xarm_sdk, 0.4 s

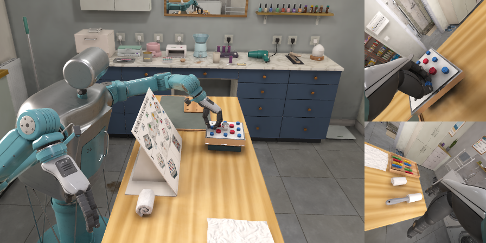R 464 -553 1073, 0 0 -100, 87 -50 0, 96, tips 15 -12 123, 21 106 124, 4 106 125. L 632 264 920, 1 0 -100, -99 -13 -1, 8, tips 16 -36 123, 24 -59 125, 7 -59 124. Base. Camera 836 -1047 1588, -23 87 -44, 97 26 1
right.set_servo_cartesian([463.7, -553.5, 1072.8, 179.9, -0.1, 59.9])
right.set_gripper_position(850)
right.move_thumb(15.0, -12.0, 123.1)
right.move_index(21.2, 105.6, 124.3)
right.move_middle(4.0, 106.3, 125.3)
left.set_servo_cartesian([632.2, 264.4, 919.6, -179.1, -0.1, -82.6])
left.set_gripper_position(71)
left.move_thumb(16.0, -35.9, 123.3)
left.move_index(24.2, -58.8, 125.0)
left.move_middle(6.5, -59.2, 124.4)
base.move(0.0, 0.0, 0.0)

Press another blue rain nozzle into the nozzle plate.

right.set_servo_cartesian([465.5, -552.6, 1072.2, 180.0, 0.0, 59.9])
left.set_servo_cartesian([631.2, 266.9, 896.8, -180.3, 0.3, -92.4])
left.set_gripper_position(0)
left.move_thumb(18.1, -58.8, 113.6)
left.move_index(21.5, -46.3, 120.3)
left.move_middle(5.8, -47.2, 119.0)
